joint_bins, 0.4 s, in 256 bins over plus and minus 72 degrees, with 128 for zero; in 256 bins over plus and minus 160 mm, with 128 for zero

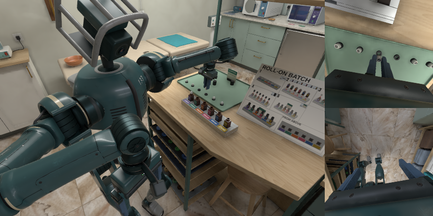R joints 113 53 -91 120 -70 98 -112, 366 -199 232, 0 0 -100, 0 -100 0, 110. L joints 112 32 101 106 76 64 119, 118 621 72, -1 -1 -100, -95 32 0, 14. Torso joints 441. Base. Camera 580 -348 685, -53 60 -60, 77 64 -4

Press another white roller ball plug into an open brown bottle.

128 128 128 128 128 128 128 255 136 103 119 156 124 131 124 0 128 128 128 128
